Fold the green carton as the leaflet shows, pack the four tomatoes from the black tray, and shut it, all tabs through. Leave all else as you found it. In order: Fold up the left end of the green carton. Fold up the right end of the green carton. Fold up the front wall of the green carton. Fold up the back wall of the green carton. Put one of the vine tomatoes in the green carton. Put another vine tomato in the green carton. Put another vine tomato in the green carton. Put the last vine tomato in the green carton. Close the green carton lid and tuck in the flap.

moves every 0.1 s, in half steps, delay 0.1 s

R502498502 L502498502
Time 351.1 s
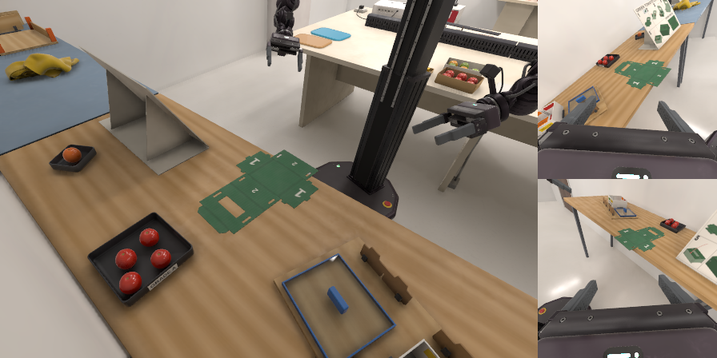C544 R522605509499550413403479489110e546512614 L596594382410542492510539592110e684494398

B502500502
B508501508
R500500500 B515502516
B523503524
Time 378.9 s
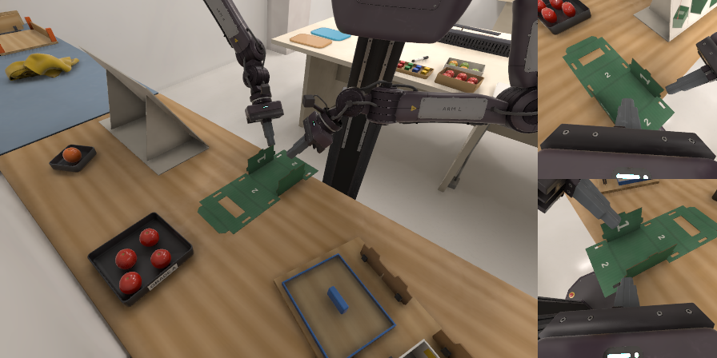C544 R512635426523574437406500466000e456521478 L517623398436577503506501600000e639574378

R576510488507482495500 L439494433500534500500
R575508476507478493500 L441502432500534500500
R573506473507478493500 L446510434500534500500
R569506477507482493500 L461534446502528500500e428476474
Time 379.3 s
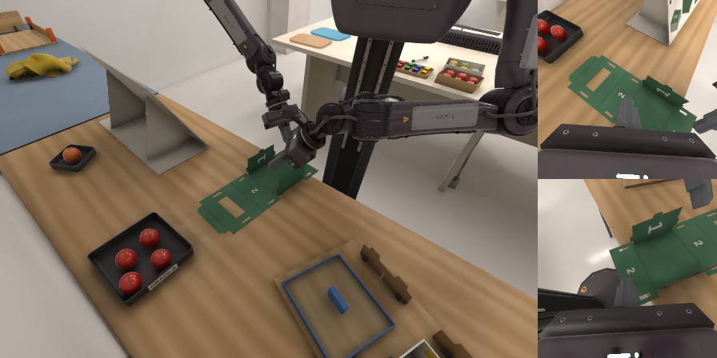C544 R528637422535576445412507453000e458528480 L503624383439577520531501595000e622570369

R560506480507484495500 L476556457502522500500e441482488
R546506485504486496500 L489562471500516500500
R531508489502490496500 L496552481498512500500
R517512496 L499538490e475486489
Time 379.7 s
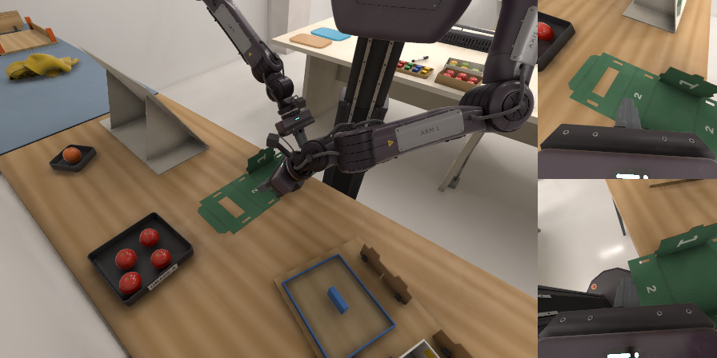C544 R538639418543576451418511444000e461534480 L499636376443577528544500590000e612567367

R508512499 L501524494e485488488
R506512501 L502518498500500500500e489492493
R504514500 L502518502e488494497
R502514500 L502518502e490496497
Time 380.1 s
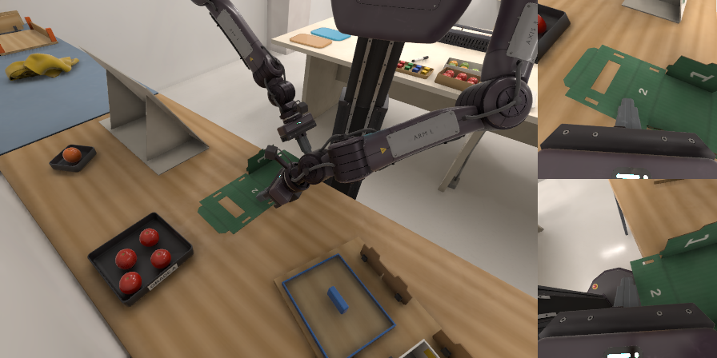C544 R539642417544576452418512444000e462537480 L498642375443577529545500589000e609565365

R500512500 L502516500e492496497
R500506500 Le494496499
hold
R502500500 L504506500
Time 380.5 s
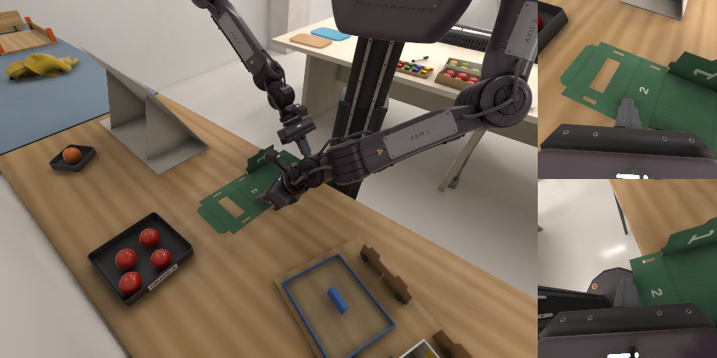C544 R539644417544576452418512444000e463538480 L498643375442576529545500589000e608564364

hold
R500500500
R496500496 L506506501
R491500493 L508506503
R493498493
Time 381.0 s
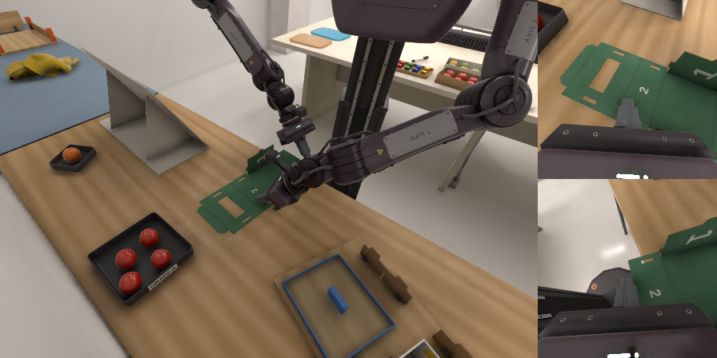C544 R538644416544576452418512444000e463538480 L498643375442576529545500589000e608564364

R496498496
R496498496
R496496496
R496492496
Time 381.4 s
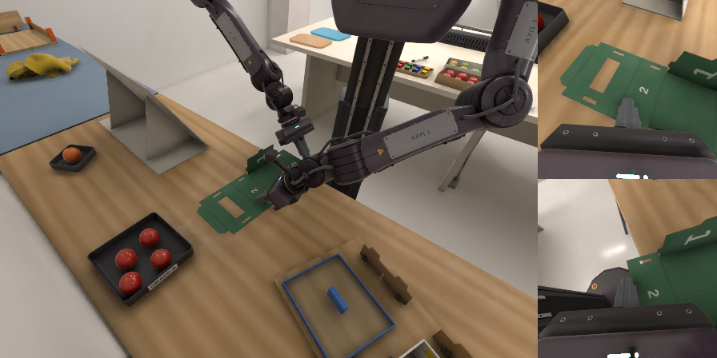C544 R538643416544576452418513444000e462538479 L498643375442576528545501589000e609564364

R497488494
R497484494
R497480494
R493476491498500504500
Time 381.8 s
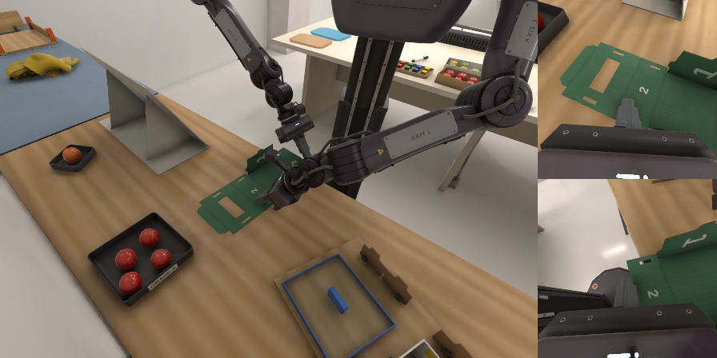C544 R538640416544576453418513444000e461535479 L498643375442576528545501590000e609564364

R491474489495500508500
R489476487493502509500
R489478487493502507500
R488478485493500507500
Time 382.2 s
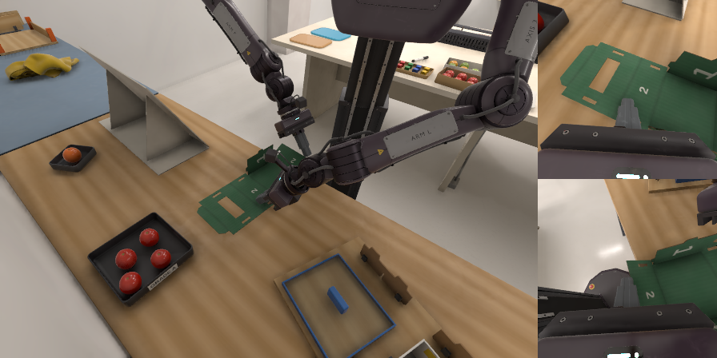C544 R536635414541577450418507444000e459532479 L498643375442576528545501590000e609564364

R486480482493500509500
R484484482495502508500
R482490480495504506500
R480496478
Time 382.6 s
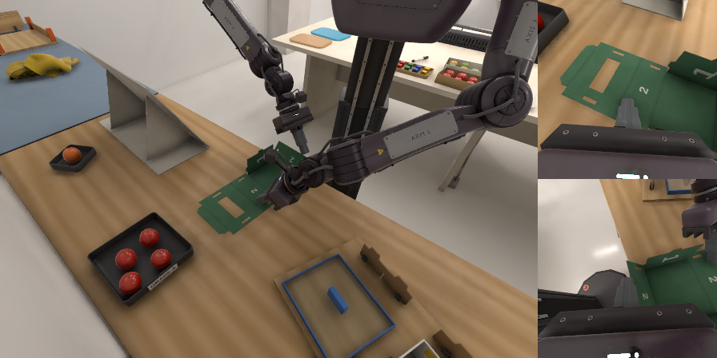C544 R533631411537576447417502444000e458529478 L498643375442576528545501590000e609564364

R478502478498502504500
R480510480
R487508487
R491502489
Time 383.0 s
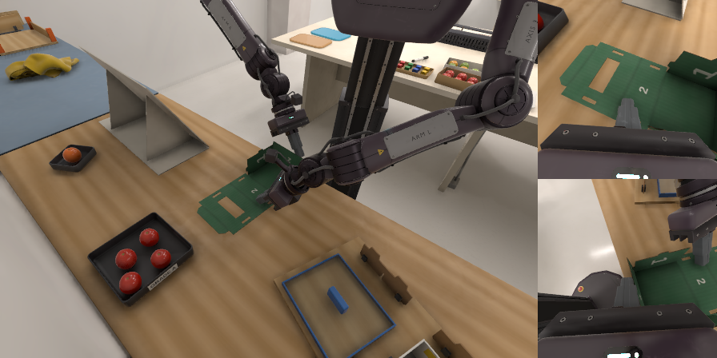C544 R529632408536577446417500445000e457529477 L498643375442576529545500589000e609564364

R493500493
R493500493
R493500493
R494500495
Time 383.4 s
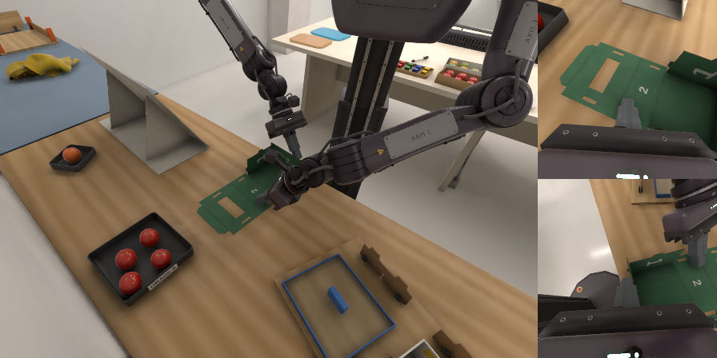C544 R527632406536576446417500445000e457528476 L498643375442576529545501589000e609564364

R496500496
hold
R498500498
R507500507
R518500518
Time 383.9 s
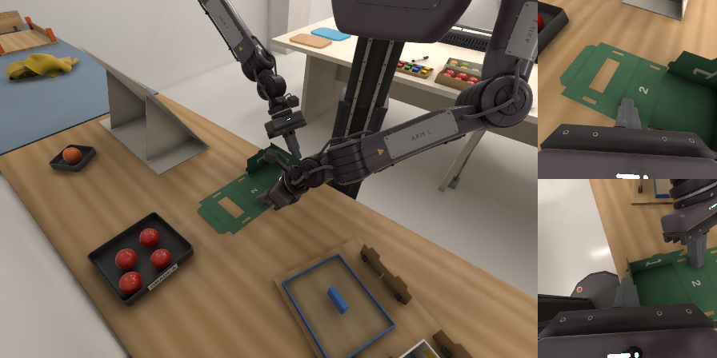C544 R527632406536576446417500445000e457528476 L498643375442576528545501589000e609564364

R518500516
hold
hold
hold
